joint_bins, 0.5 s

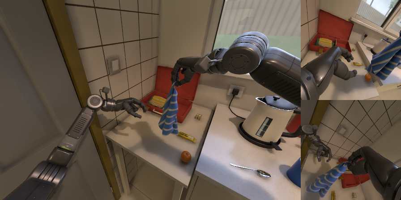R joints 101 29 -70 95 76 -56 27, 532 28 1248, 29 31 -91, 63 66 42, 0, tips 16 44 122, 24 56 125, 5 53 123, -10 43 56, -22 42 51. L joints 41 34 -12 84 91 -69 20, 557 185 1061, -13 -86 -49, -98 19 -8, 37, tips 15 -21 124, 23 -73 125, 7 -73 125, -10 -40 66, -22 -39 59. Torso joints 323. Base. Head 14 30. Camera 91 23 1437, 83 21 -52, 24 -97 0

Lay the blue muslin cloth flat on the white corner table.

115 125 146 98 198 126 28 0 128 128 128 128 128 128 128 128 128 128 128 128 128 128 128 128 126 131 124 138 123 125 96 128 128 128 128 128 128 128 128 128 128 128 128 128 128 128 126 128 128 128 128 128
